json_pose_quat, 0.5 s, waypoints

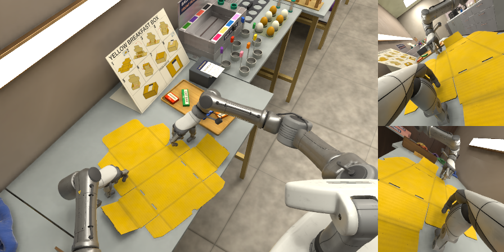R 717 -159 811, 0 17 -98, 20 96 17, 26, tips 15 21 122, 17 81 124, 6 47 80, -11 43 72. L 713 155 811, 0 -17 -98, -22 96 -17, 27, tips 15 -21 122, 17 -80 123, 6 -47 81, -10 -43 71. Base. Camera 64 347 1969, 48 -40 -78, -64 -77 0
{"right": {"position": [0.717, -0.159, 0.811], "rotation": [0.010, -0.101, -0.991, -0.087], "gripper": 0.026, "thumb": [0.015, 0.021, 0.122], "index": [0.017, 0.081, 0.124], "middle": [0.006, 0.047, 0.080], "ring": [-0.011, 0.043, 0.072]}, "left": {"position": [0.713, 0.155, 0.811], "rotation": [0.011, 0.109, -0.990, 0.086], "gripper": 0.027, "thumb": [0.015, -0.021, 0.122], "index": [0.017, -0.080, 0.123], "middle": [0.006, -0.047, 0.081], "ring": [-0.010, -0.043, 0.071]}, "base": [0.000, 0.000, 0.000]}

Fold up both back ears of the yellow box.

{"right": {"position": [0.717, -0.146, 0.803], "rotation": [0.011, -0.099, -0.991, -0.087], "gripper": 0.027, "index": [0.016, 0.080, 0.124], "middle": [0.007, 0.047, 0.080]}, "left": {"position": [0.713, 0.142, 0.803], "rotation": [0.010, 0.110, -0.990, 0.086], "index": [0.016, -0.080, 0.123], "middle": [0.006, -0.047, 0.080], "ring": [-0.011, -0.043, 0.072]}}
